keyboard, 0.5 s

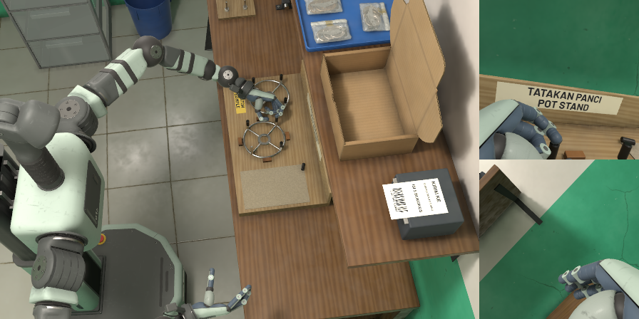R -66 1386 383, 42 -10 90, 91 11 -41, 81, tips 13 -10 103, 18 89 104, 3 90 105, -11 90 102. L 59 1553 946, 27 44 -85, -96 6 -28, 10, tips 15 -23 91, 15 -55 90, 5 -36 62, -8 -34 55. Base. Camera 1634, -3 89 46, 100 3 0

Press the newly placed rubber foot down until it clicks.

R> s1 L> f7 s1 z2 index -2 -2 2
